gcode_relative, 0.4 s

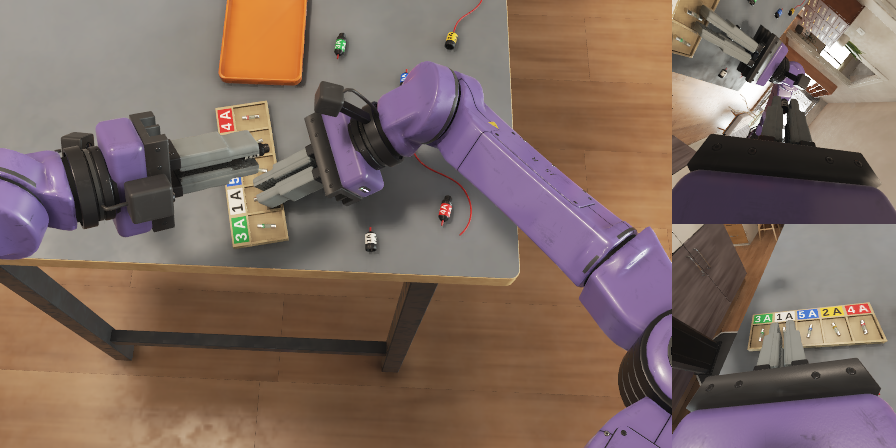R 536 -133 22, -13 86 -49, 99 14 0, 9. L 512 -117 163, 26 -92 -28, 47 -13 87, 11. Camera 200 -170 769, 36 -4 -93, -11 -99 0

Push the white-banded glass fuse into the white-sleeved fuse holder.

T1 G91 G1 X0.0 Y0.0 Z0.0 A0.0 B0.0 C0.0 S0.8
T2 G91 G1 X0.0 Y0.0 Z0.0 A0.0 B0.0 C0.0 S0.2
